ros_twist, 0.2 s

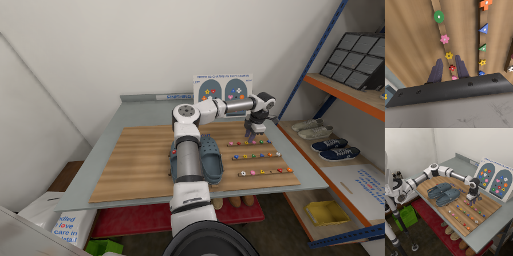R 807 -114 71, 0 1 -100, -92 -39 0, 31. Base. Camera 250 26 572, 71 23 -66, 31 -95 0

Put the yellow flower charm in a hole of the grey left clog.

twist: {linear: {x: -0.001, y: -0.011, z: -0.095}, angular: {x: 0.00, y: 0.00, z: 0.00}}
gripper: {position: 0.031}
cmd_vel: {linear: {x: 0.000, y: 0.000}, angular: {z: 0.00}}
